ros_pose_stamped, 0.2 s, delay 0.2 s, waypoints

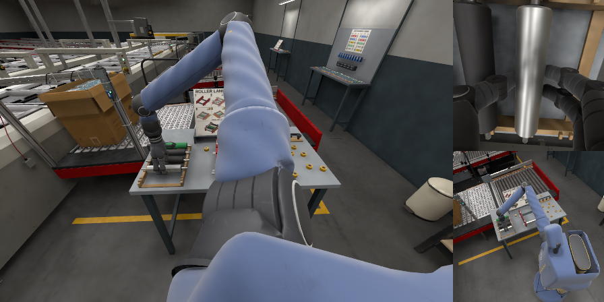R 581 -633 44, 1 -3 -100, -32 95 -3, 33, tips 0 -27 175, 15 29 177, -15 29 177. Base. Head -74 37. Camera 79 -93 653, 22 -77 -60, -96 -28 0
pose: {position: {x: 0.5811, y: -0.6335, z: 0.0440}, orientation: {x: -0.163, y: 0.987, z: -0.013, w: 0.002}}
gripper: {position: 0.0331}
thumb: {thumb_x: 0.0000, thumb_y: -0.0269, thumb_z: 0.1748}
index: {index_x: 0.0152, index_y: 0.0287, index_z: 0.1774}
middle: {middle_x: -0.0152, middle_y: 0.0288, middle_z: 0.1773}
base: {forward: 0.0000, left: 0.0000, turn_left: 0.000}
head: {pan: -1.288, tilt: 0.640}

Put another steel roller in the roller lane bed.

pose: {position: {x: 0.5715, y: -0.6362, z: 0.0940}, orientation: {x: -0.159, y: 0.987, z: -0.011, w: 0.002}}
gripper: {position: 0.0186}
thumb: {thumb_x: 0.0000, thumb_y: -0.0018, thumb_z: 0.1647}
index: {index_x: 0.0152, index_y: 0.0051, index_z: 0.1694}
middle: {middle_x: -0.0152, middle_y: 0.0061, middle_z: 0.1694}
base: {forward: 0.0000, left: 0.0000, turn_left: -0.001}
head: {pan: -1.275, tilt: 0.642}
